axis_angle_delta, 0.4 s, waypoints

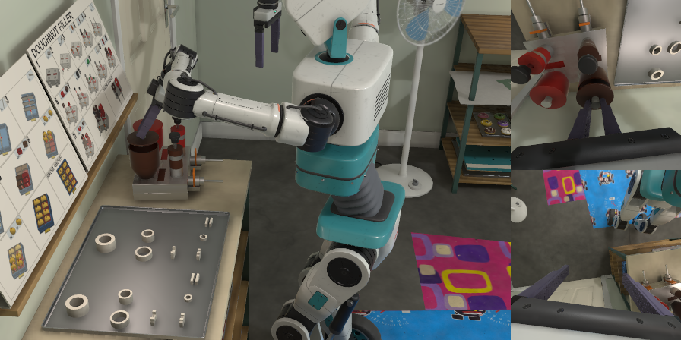R 382 -336 298, 0 0 -100, 0 100 0, 128. L 586 137 210, 46 20 -86, -40 92 0, 22. Base. Camera -351 1618 1128, 31 -79 -52, -93 -37 1

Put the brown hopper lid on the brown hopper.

right position: 0.0 0.0 0.0
left position: 0.0 0.0 -1.0; gripper: 0.0
base: 0.0 0.0 0.0
